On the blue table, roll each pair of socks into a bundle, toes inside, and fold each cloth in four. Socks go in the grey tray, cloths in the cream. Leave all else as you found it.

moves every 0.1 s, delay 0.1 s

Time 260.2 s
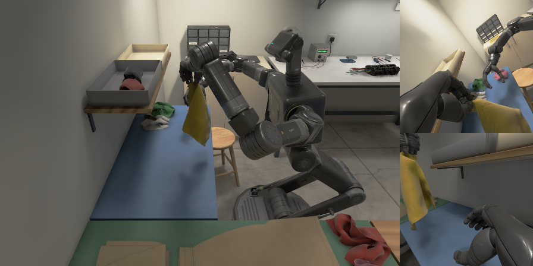C534 R495642531508566425411471465058t515510624i521583625m504583625r488584621l473586609e562625636 L495591475490594533527534410000t516458623i522443625m504445624r488450622l472447609e544606399

R499501495495499493500t500499500e494502496 L502500501500513500500
R498501495495499492500 L501500501500512500500
R497501496495499492500i500501500r500501500l500501500 L501500500500512500500
R497502496495498492500 L501502500500512499500
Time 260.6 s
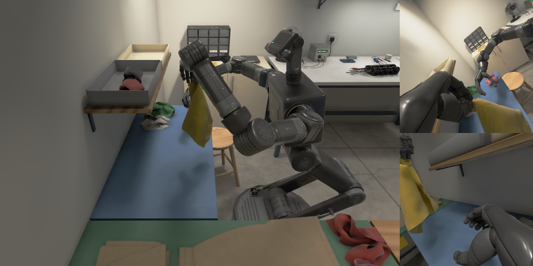C534 R494642529518558420408480465059t515510624i521584625m504584625r488584621l473586609e559626635 L495591476497594534507534406000t516458623i522443625m504445624r488450622l472447609e540606404

R498502495495498492500m500501500 L501500500500513500500
R498501496495499492500 L502499501500513500500
R499501496494499492500t500499500 L502499501500512500500
R499501495494499492500 L502500501500512500500
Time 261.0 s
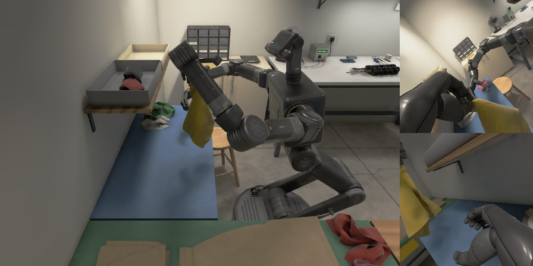C534 R493643527526550417407488464060t515509624i521585625m504585625r488585621l473587609e556629633 L495592476504594534491535407000t516458623i522443625m504445624r488450622l472447609e536607409

R498502495495499492500i500501500r500501500l500501500 L501500501500512500500
R497501495495498492500 L501500501499513500500e493492517
R498501496495498493500 L502500500499512500500
R500500498497499496500 L502499500500507500500
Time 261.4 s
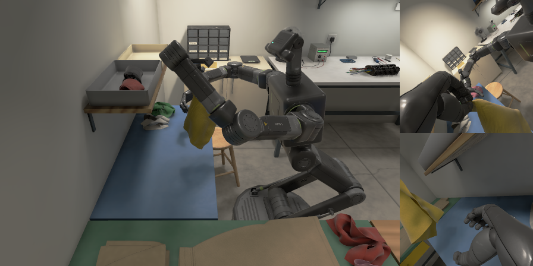C534 R492643525533539414407496463061t515509624i521585625m504585625r488586621l473588609e554633631 L495592476510594533474535410000t516458623i522443625m504445624r488450622l472447609e532605416

R501499499499500498500
hold
R501499499
hold
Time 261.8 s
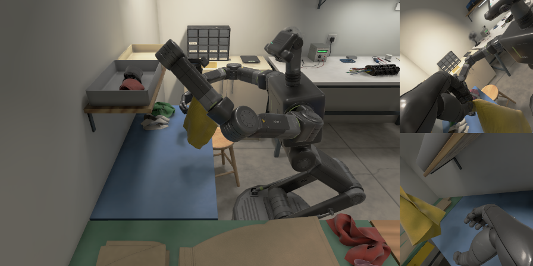C534 R492644524536534413408500462061t515509624i521585625m504585625r488586621l473588609e553635630 L496592477513594532466534412000t516458623i522443625m504445624r488450622l472447609e532604418

hold
hold
hold
hold
